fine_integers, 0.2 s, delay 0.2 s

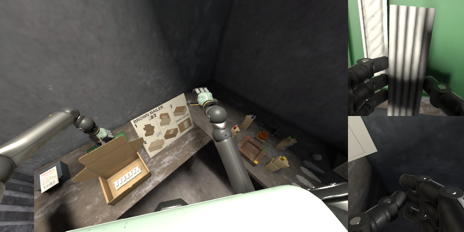R 637 -235 384, 97 0 -25, 25 0 97, 0, tips 0 -8 145, 23 2 146, 0 6 147, -23 2 146. L 587 367 89, 9 -5 -99, -49 87 -9, 39, tips 0 29 144, 23 -28 146, 0 -28 146, -23 -28 146. Base. Camera 132 -12 795, 65 -11 -75, -17 -99 0
63698,-23543,38396,13898,13923,10820,0,0,-821,14468,2303,214,14566,0,635,14743,-2303,214,14565,58740,36673,8921,-7871,29629,-1093,3852,0,2853,14428,2303,-2768,14648,0,-2769,14638,-2303,-2771,14640,0,0,0

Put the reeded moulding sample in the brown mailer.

63697,-23557,38392,13906,13926,10813,0,0,-537,14374,2303,227,14564,0,304,14561,-2303,227,14563,61883,33172,15060,-8898,27166,-3954,2406,0,970,13891,2303,-1700,14414,0,-1700,14405,-2303,-1704,14408,8,-8,-4
